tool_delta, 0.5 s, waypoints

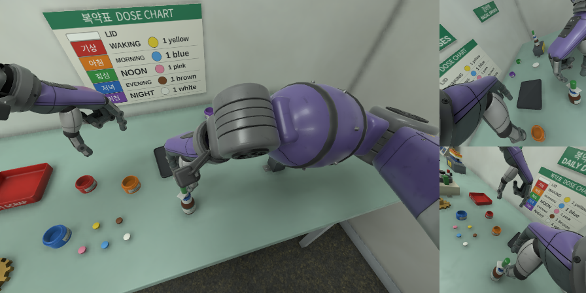R -76 324 208, -12 99 -10, -67 -1 74, 18, tips 15 24 124, 15 70 125, 6 43 74, -10 40 66. L -240 269 275, 0 100 0, -50 0 -86, 47, tips 15 -4 125, 15 -89 125, 6 -44 74, -10 -40 66. Base. Head -16 47. Camera 1321, 0 73 68, 100 0 0

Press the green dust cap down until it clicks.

R502482499501482500501t500499500i500500501m500500500r500500500 L500500500500500500499t500499500i500500500m500500499r500500500 B500500500 E500500
